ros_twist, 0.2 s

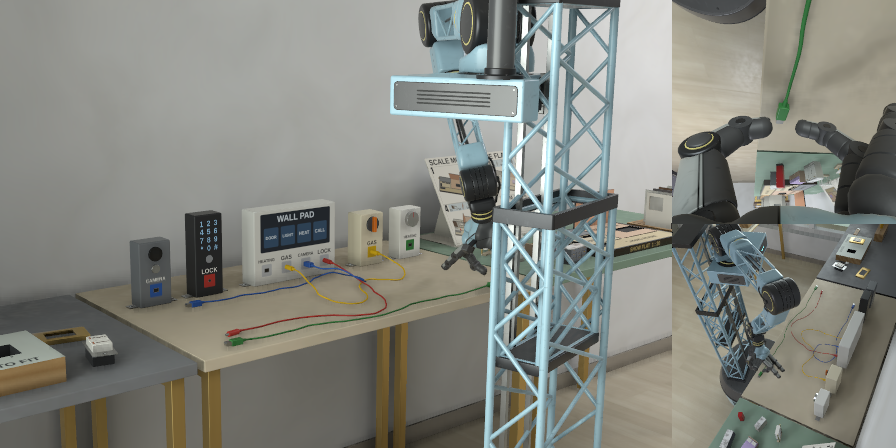R 219 -317 34, 3 -37 -93, 99 -8 7, 28, tips 0 -27 158, 30 125 157, 0 25 160, -30 125 157. Base. Camera -912 1798 638, 60 -77 -20, -79 -62 1

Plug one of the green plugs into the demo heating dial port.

twist: {linear: {x: 0.004, y: 0.002, z: -0.025}, angular: {x: 0.00, y: 0.00, z: 0.00}}
gripper: {position: 0.028}
thumb: {thumb_x: 0.000, thumb_y: 0.000, thumb_z: 0.000}
index: {index_x: 0.000, index_y: 0.000, index_z: 0.000}
middle: {middle_x: 0.000, middle_y: 0.000, middle_z: 0.000}
ring: {ring_x: 0.000, ring_y: 0.000, ring_z: 0.000}
cmd_vel: {linear: {x: 0.000, y: 0.000}, angular: {z: 0.00}}
